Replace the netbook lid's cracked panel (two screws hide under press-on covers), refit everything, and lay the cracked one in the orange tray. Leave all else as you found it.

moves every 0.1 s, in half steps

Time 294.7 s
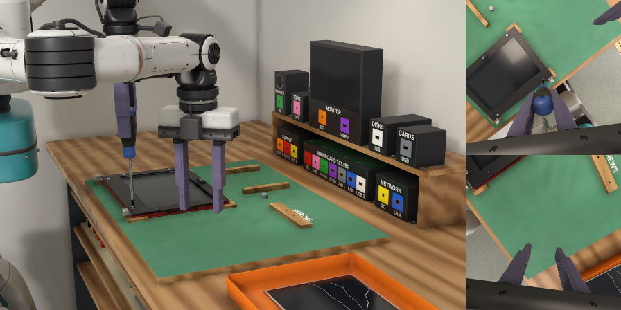C515 R487601543500600500596500471050e447529480 L449579591501600500477500403031e423487657

L498506504498616501500e523534523
L501506504501616502500
L501506502501614502500
L503506503501614502500
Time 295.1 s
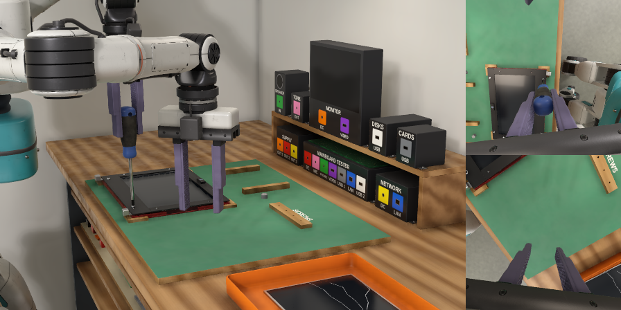C515 R487601543500600500596500471050e447529479 L449579592501600501411501455031e427494661

L503506503498616501500
L503506503498616501500
L501506502500616500500e514532509
L503506500500616500500
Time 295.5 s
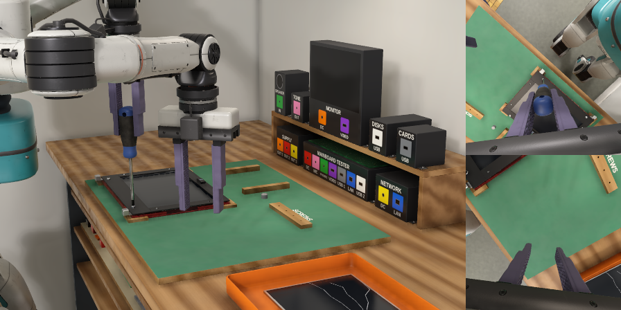C515 R487601543500600500596500471050e447529480 L449579592501600500408500539031e431501664

L503506500501616502500
L503506500501614502500
L503506500500614500500e510526502
L502506499500616500500
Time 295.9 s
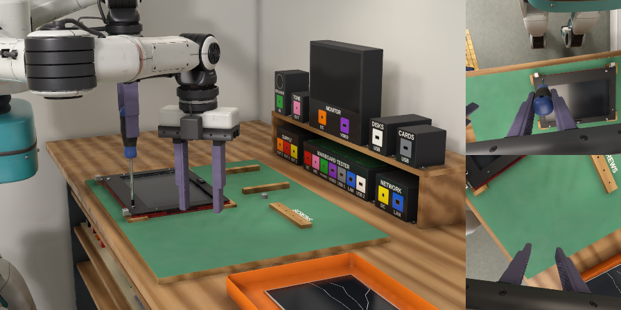C515 R487601544500600500596500471050e447529480 L450579592500600500470500595031e433507665

L502506499500616500500
L502506499500616500500
L502506499500608500500
L502506499500568500500
